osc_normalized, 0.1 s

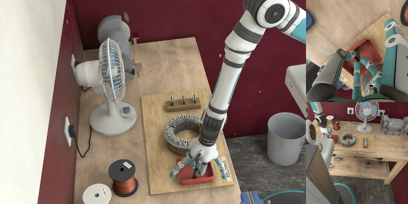R 528 64 80, 24 0 -97, -3 -100 0, 18, tips 0 -16 147, 96 -31 141, 10 14 147, -10 14 147, -96 -31 142. Camera 707 1025 1288, -4 -75 -66, -99 13 -9

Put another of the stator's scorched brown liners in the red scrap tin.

[0.001, 0.000, 0.004, 0.000, 0.000, 0.000, 0.76, 0.000, -0.006, 0.003, 0.000, 0.000, 0.000, 0.007, 0.007, 0.003, -0.007, 0.004, 0.000, 0.000, 0.000, 0.000]
